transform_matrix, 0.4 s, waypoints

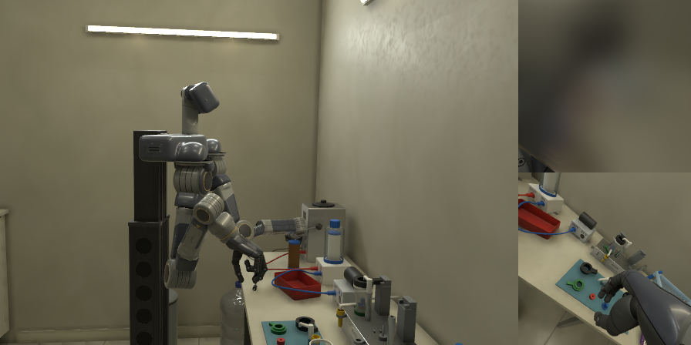R 273 -370 193, 1 0 -100, 99 16 0, 23, tips 15 28 124, 24 66 126, 7 66 125, -10 40 66, -21 40 59. L 469 488 46, 6 39 -92, 19 -91 -37, 10, tips 15 -33 124, 25 -57 125, 6 -59 125, -10 -42 56, -22 -42 51. Base. Camera 327 -1550 622, -2 99 -10, 100 3 2
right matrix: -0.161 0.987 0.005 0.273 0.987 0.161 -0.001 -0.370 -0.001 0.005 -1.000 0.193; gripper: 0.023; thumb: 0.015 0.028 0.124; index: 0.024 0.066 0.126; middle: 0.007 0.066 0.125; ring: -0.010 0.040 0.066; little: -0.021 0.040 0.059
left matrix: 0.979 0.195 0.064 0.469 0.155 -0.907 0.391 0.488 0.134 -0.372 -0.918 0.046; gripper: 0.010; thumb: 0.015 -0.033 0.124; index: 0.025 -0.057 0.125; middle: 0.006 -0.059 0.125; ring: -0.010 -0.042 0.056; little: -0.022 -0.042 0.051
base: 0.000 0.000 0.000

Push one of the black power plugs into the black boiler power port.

right matrix: -0.161 0.987 0.004 0.273 0.987 0.161 0.001 -0.371 0.000 0.005 -1.000 0.193; middle: 0.007 0.065 0.125
left matrix: 0.979 0.195 0.065 0.474 0.155 -0.907 0.391 0.489 0.135 -0.372 -0.918 0.046; gripper: 0.000; thumb: 0.019 -0.062 0.112; index: 0.021 -0.043 0.120; middle: 0.005 -0.046 0.119; ring: -0.011 -0.043 0.056; little: -0.021 -0.041 0.051
